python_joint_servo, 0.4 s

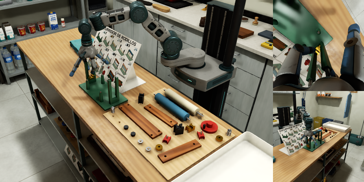R joints 15 14 38 72 0 70 61, 634 -268 102, 0 0 -100, 1 -100 0, 32, tips 0 -26 157, 116 0 145, 0 26 157, -116 0 145. Torso joints 592. Base. Camera 1209 986 875, -48 -67 -56, -81 59 0
arm.servo_j([0.262, 0.236, 0.666, 1.256, 0.000, 1.221, 1.059])
arm.gripper.move(0.032)
arm.move_thumb(0.000, -0.026, 0.157)
arm.move_index(0.116, 0.000, 0.145)
arm.move_middle(0.000, 0.026, 0.157)
arm.move_ring(-0.116, 0.000, 0.145)
torso.move(0.592)
base.move(0.000, 0.000, 0.000)

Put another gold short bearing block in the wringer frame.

arm.servo_j([0.281, 0.209, 0.625, 1.099, 0.001, 1.418, 1.065])
arm.gripper.move(0.036)
arm.move_thumb(0.000, -0.028, 0.157)
arm.move_index(0.124, 0.000, 0.139)
arm.move_middle(0.000, 0.027, 0.157)
arm.move_ring(-0.124, 0.000, 0.139)
